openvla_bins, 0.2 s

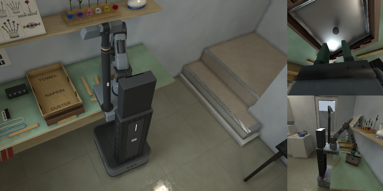R -265 -295 2063, -11 63 77, 97 23 -5, 36. Base. Camera 1534, 11 -63 -77

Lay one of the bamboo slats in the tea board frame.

127 128 128 128 128 128 98 107 127 142
